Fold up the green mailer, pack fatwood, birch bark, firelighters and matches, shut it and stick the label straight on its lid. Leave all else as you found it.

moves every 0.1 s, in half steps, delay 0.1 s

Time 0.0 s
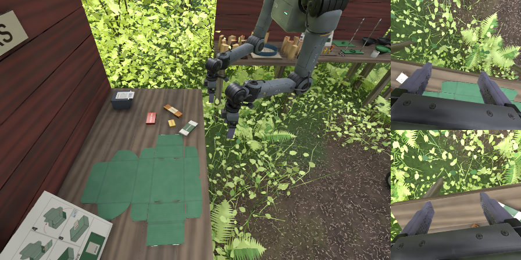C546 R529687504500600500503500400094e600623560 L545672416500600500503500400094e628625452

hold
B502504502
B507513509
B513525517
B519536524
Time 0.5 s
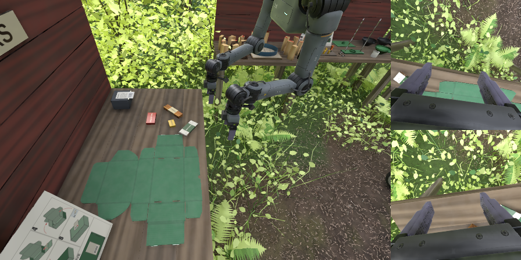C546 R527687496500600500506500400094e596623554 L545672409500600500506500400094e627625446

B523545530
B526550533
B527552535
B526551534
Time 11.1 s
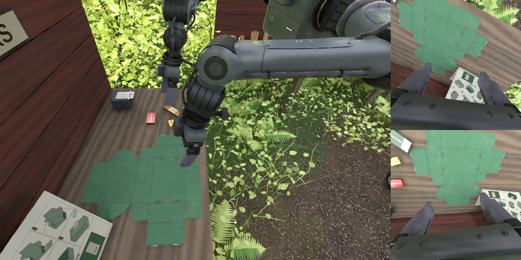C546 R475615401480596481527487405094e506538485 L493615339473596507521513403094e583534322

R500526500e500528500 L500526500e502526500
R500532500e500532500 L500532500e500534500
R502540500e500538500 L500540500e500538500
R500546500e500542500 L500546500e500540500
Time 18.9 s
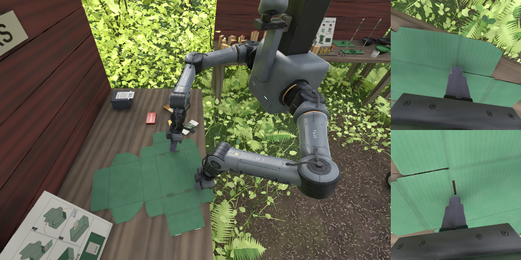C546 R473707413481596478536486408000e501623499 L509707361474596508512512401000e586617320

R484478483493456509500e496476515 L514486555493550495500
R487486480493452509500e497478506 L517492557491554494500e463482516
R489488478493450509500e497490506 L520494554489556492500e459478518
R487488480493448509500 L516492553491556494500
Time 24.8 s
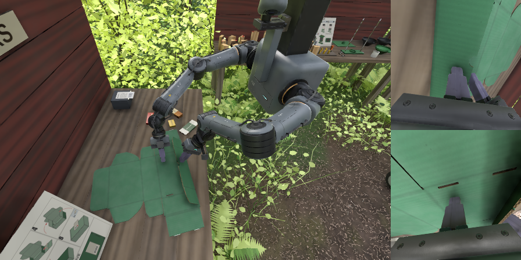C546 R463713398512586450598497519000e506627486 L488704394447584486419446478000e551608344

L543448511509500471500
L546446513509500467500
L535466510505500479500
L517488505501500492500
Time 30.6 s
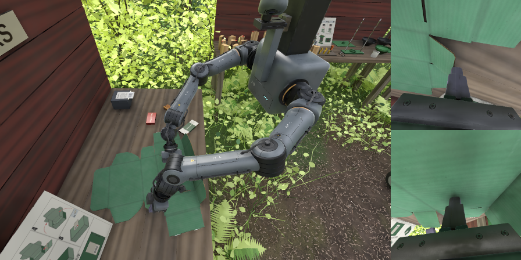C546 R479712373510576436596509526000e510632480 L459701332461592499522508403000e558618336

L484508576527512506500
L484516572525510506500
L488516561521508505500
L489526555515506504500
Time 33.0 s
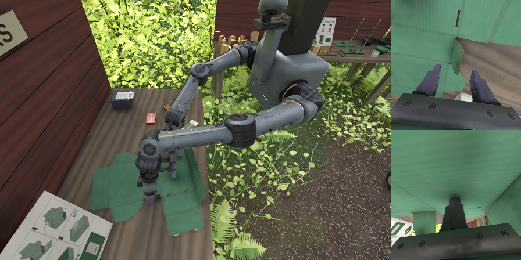C546 R479712373510576435596509526000e510632480 L455696343483598496525500403060e539615359

L500552512
L500536512500500500463
L501522508
L501512506
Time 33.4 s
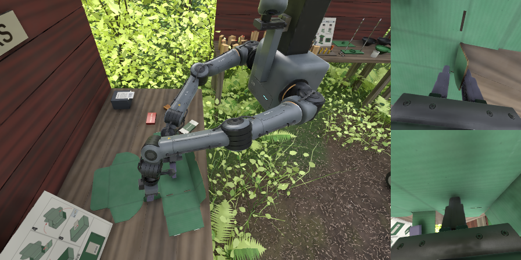C546 R479712373510575435596509526000e510632480 L455705346483598496525500403019e538620361

L501506504
hold
hold
L504500501500500500481
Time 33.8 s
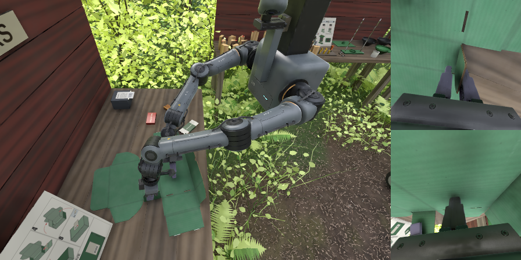C546 R479712373510575435596509526000e510632480 L455705346483598496525500403019e538621361

hold
hold
hold
hold
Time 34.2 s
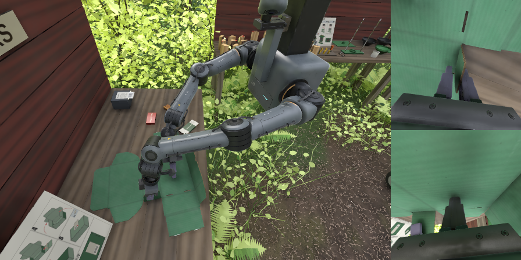C546 R479712373510575435596509526000e510632480 L455705346483598496525500403007e538620361

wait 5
L504504501
hold
hold
L517494505500500500507
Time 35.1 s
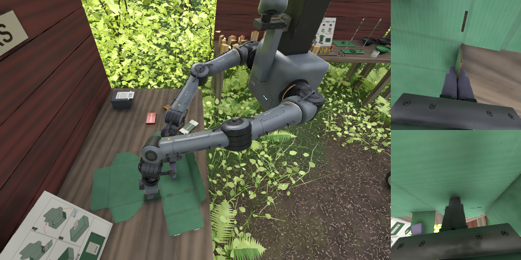C546 R479712373510576435596509526000e510632480 L455705346483598496525500403006e538620361

L531486507
L543484509
L545486511502500498500
L544490513500500500500e538480451
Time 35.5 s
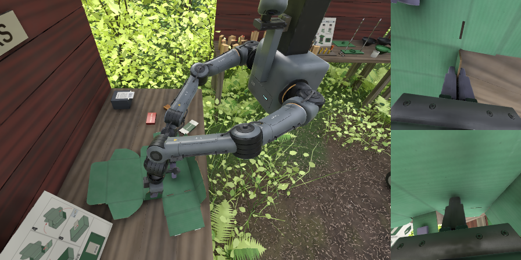C546 R479712373511576435596509526000e510632480 L461702347481598495526500403007e546617349

L544496515500502502500
L546500513500502502500
L544506513499502504500
L543514513499502504500
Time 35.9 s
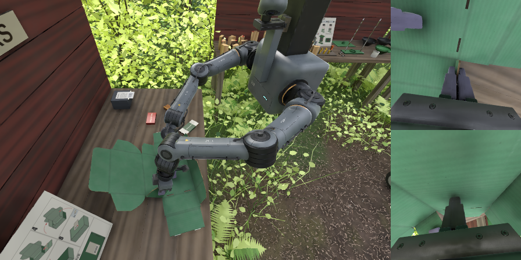C546 R479712373511576435596509526000e510633480 L469702349478597494526500403007e555615339

L543520513499502504500
L543528513500500502500
L543534511500500500500
L541538513
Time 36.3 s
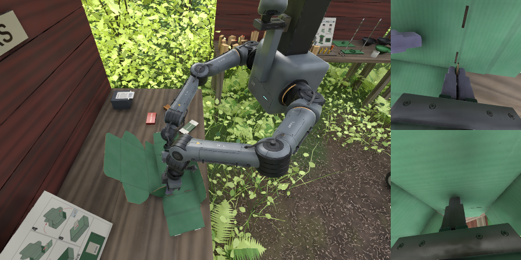C546 R479712373511576435596509526000e510633480 L477705351474596493525500403007e561617333

L535538512
L523526508
L512516504
hold
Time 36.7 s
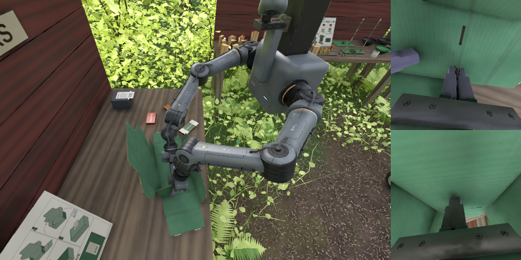C546 R479712373511576435596509526000e510633480 L481708353474596493525500403007e564619331

hold
L510516502
L514524504
L515528504500498498500
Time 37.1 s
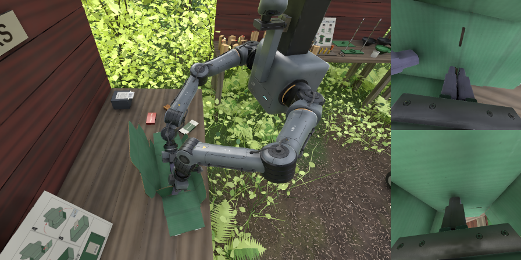C546 R479712373511576435596509526000e510633480 L482710353474596493525500403007e564619331

L515528504e502504498
L514526504
L512526502
L512528502
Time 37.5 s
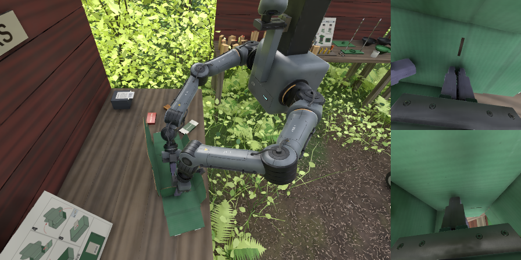C546 R479712373511575435596509526000e510633480 L484714353474596493526500403007e565620331

L510528502
L512530502
hold
hold
R501488508502504498519 L512530502500500498490
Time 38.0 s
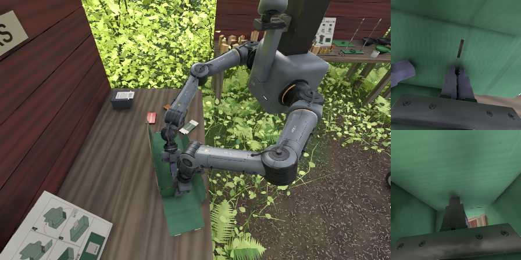C546 R479712373511576435596508526000e510633480 L484714353474596493526500403007e565620330

R496456515505508497527
R485454532505518495500
R478478549506526491534e476476551
R480496560506530487500
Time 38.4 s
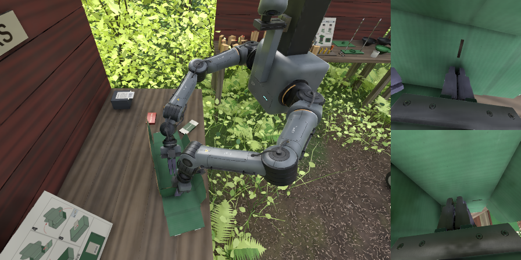C546 R476705378507577437599504516022e505627488 L484714353474596493526500403006e565620330

R478500561506534485512
R478504563506534485500
R478502563506532485507
R478502563508532485500
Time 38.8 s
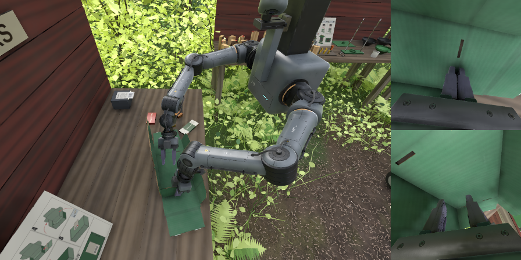C546 R471705391500580440599493491047e501627500 L484714353474596493526500403006e565620330

R478504563508534485507e491494543
R478504563506534485500e491494543
R478504563506532487507
R478502563508532487500
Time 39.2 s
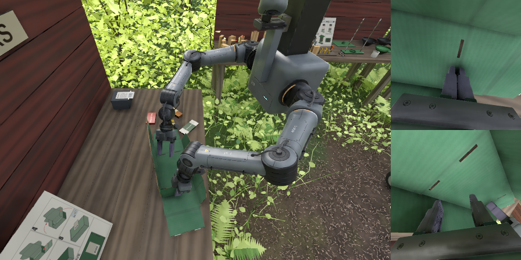C546 R465705404494583445592484465061e499626510 L484714353474596493526500403006e565620330

R480502562508534485507
R480504564508534485500
R480504564506532485507
R478504563506532485500
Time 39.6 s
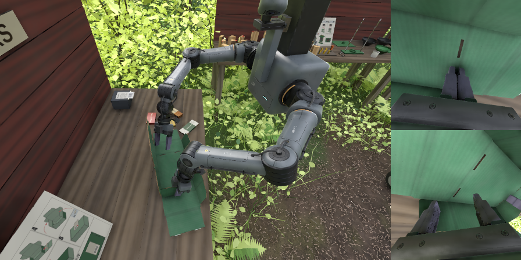C546 R459705418489587452578477441075e499627518 L484714353474596493526500403006e565620330

R478504563508534487507e499492522
R480502564508534487500e499490522
R480502564506532485507e499494522
R480504564506532485500
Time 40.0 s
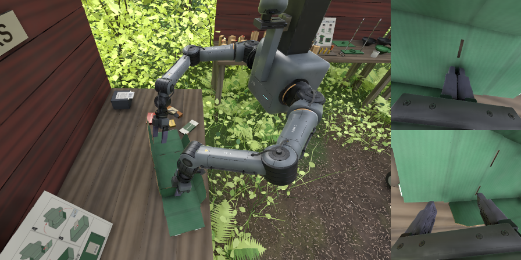C546 R454705431487590459557473423089e499625523 L484714353474596493526500403006e565620330

R478502561508532487504
R469502552508528489500
R458504536506524491500
R438504508503514492500
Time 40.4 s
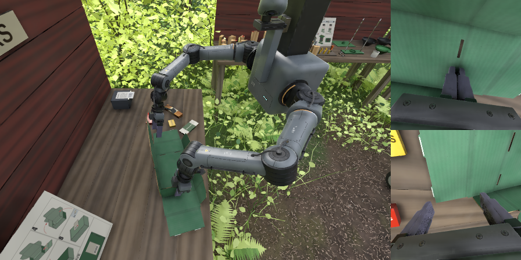C546 R447705443488593467535473410094e499625524 L484714353474596493526500403006e565621330

R424504484e501484393
R449500453e511486382
R487498429e520498398
R534506449e506506475
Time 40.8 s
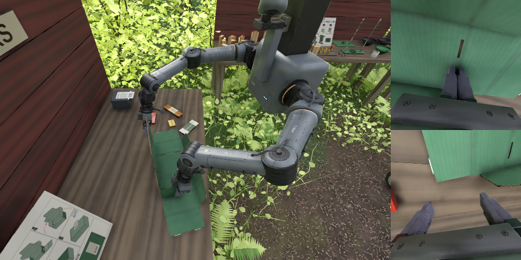C546 R434705436489594468531472409094e501623500 L484714353474596493526500403006e565621330

R567504488
R576500504504500503500
R581500489506500503500
R581502464506502501500
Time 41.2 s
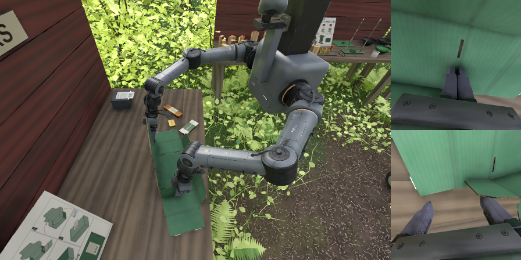C546 R447705432487594470531475408093e499624511 L484714353474596493526500403006e565620330

R574504453508502501500
R559506445
R542508440
R511506441502500500500
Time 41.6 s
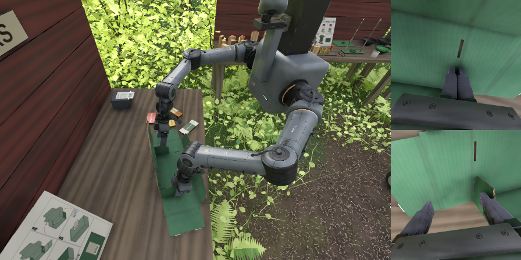C546 R460705420486595474530479407093e501625503 L484714353474596493526500403006e565620330

R482502445
R476500462
R488502486
R511504520e490494525
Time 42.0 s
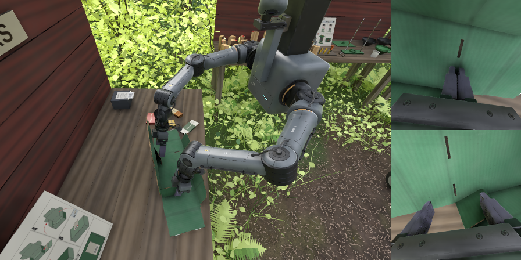C546 R457706409486596474530480407094e505625489 L484714353474596493526500403006e565620330

R531502549
R521500570
R500498575500500498500
R493498554
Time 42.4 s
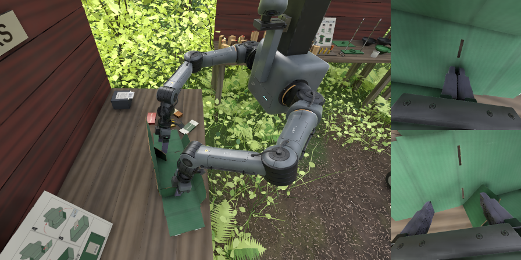C546 R460706420485596474530480407094e500624505 L484714353474596493526500403006e565620330

R498500524
hold
hold
hold
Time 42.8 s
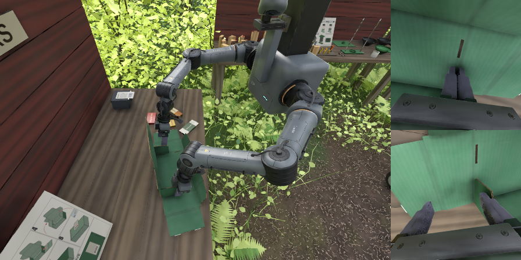C546 R459705424486596474530480407094e500624508 L484714353474596493526500403006e565620330

hold
R505504505
R507504507
R507504507
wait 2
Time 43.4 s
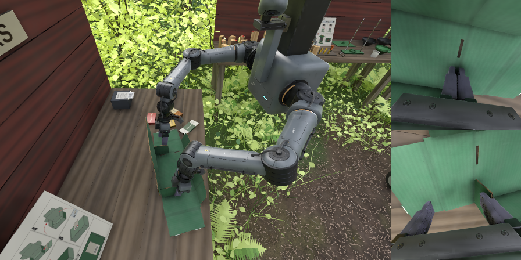C546 R460705425486596474530480407094e500624508 L484714353474596493526500403006e565620330

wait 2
R504504503e500492498 Le497508504
Re500490498 Le497504506
Re502492500 L512532502e495500505
Re502490498 Le495498505
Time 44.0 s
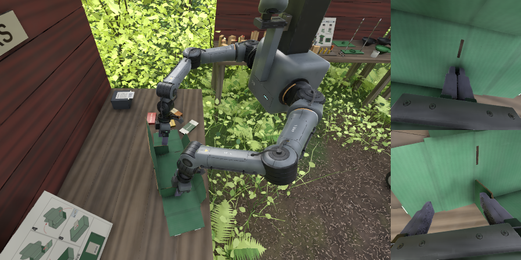C546 R460705425486596474530479407094e500623508 L484714353474596493526500403006e565619331

Re502486498 Le495496507
Re503484496 Le493494507
Re503486496 Le494498509
Re505484497 Le493496509
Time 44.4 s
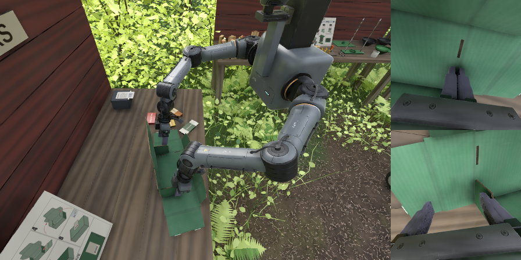C546 R460706425486596474530480407094e500620507 L484714353474596493526500403006e564615332

Re505482497 Le490494511
R503504505e505484497 Le492496511
Re505484495 Le492496511
Re505484495 Le492496513
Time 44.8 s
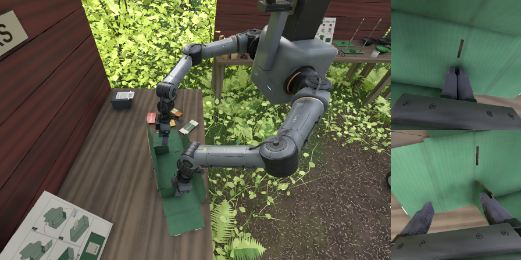C546 R460706425486596474530479407094e501616505 L484714353474596493526500403006e562611333

Re505484495 Le492496513
Re505484493 Le492498513
Re505484493 L512530502e492498513
R503500505e505484495 Le492500513
